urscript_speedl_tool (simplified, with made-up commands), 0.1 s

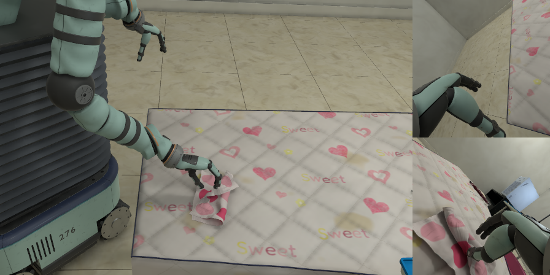R 46 762 814, 38 92 -6, 91 -38 -15, 29, tips 13 19 105, 18 60 105, 3 60 105. L -139 560 1176, 0 100 0, -67 0 -74, 81, tips 13 10 103, 18 -89 104, 3 -89 105. Camera 812, 3 60 80, 100 -5 0

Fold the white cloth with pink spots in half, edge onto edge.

right: speedl(in_tool([0.041, 0.072, -0.007, 0.53, -0.03, 0.07]), a=5)
right: rq_move(165)
right: set_thumb([0.000, 0.000, 0.000])
right: set_index([0.000, 0.000, 0.000])
right: set_middle([0.000, 0.000, 0.000])
left: speedl(in_tool([0.000, 0.000, 0.000, 0.00, 0.00, 0.00]), a=5)
left: rq_move(0)
left: set_thumb([0.000, 0.000, 0.000])
left: set_index([0.000, 0.000, 0.000])
left: set_middle([0.000, 0.000, 0.000])
